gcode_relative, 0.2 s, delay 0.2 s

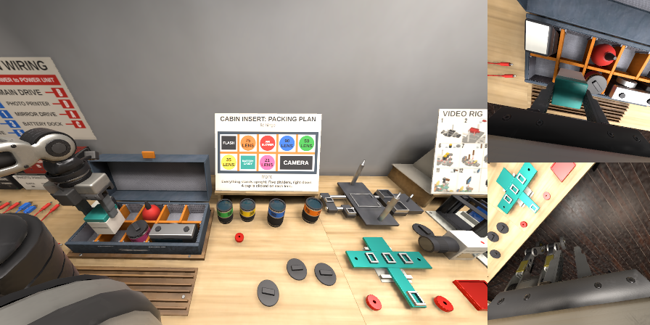R 330 -350 272, 0 0 -100, 0 -100 0, 22. L 159 530 143, 0 0 -100, 51 -86 0, 54. Base. Head 31 34. Camera 116 46 507, 70 43 -57, 52 -85 0

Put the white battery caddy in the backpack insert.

T2 G91 G1 X-0.4 Y-0.1 Z-3.0 A0.0 B0.0 C0.0 S43.7
